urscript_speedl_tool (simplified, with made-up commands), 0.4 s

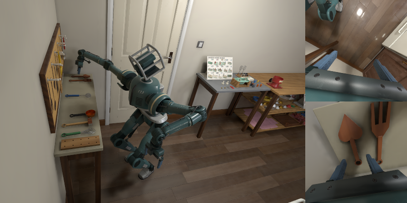R -638 897 1765, -19 98 -7, 35 0 -94, 60. L 140 903 744, 0 100 0, 65 0 -76, 110. Base. Camera 961, 8 54 84, 99 -15 0

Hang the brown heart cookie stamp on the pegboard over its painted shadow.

right: speedl(in_tool([0.009, -0.002, 0.060, 0.00, 0.00, 0.02]), a=5)
right: rq_move(157)
left: speedl(in_tool([0.000, 0.000, 0.000, 0.00, 0.00, 0.00]), a=5)
left: rq_move(0)
set_base([0.000, 0.000, 0.000])
